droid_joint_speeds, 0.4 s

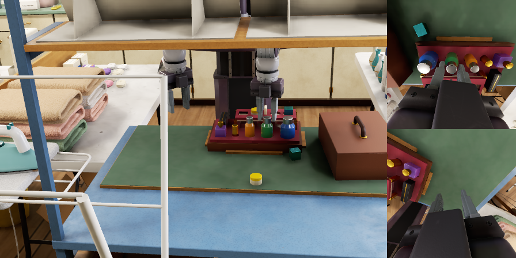R joints -4 21 56 66 0 36 -35, 468 -158 158, 0 0 -100, 63 -78 0, 45. L joints -10 44 20 97 0 20 0, 448 123 120, 0 0 -100, -17 -99 0, 33. Torso joints 837. Base. Camera 1955 171 750, -90 -17 -40, -16 98 -6

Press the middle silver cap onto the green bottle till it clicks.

[0.00, 0.00, 0.00, 0.00, 0.00, 0.00, 0.00, 0.52, 0.00, -0.06, -0.02, 0.03, 0.00, 0.05, 0.00, 0.65, 0.000, 0.000, 0.000, 0.000]
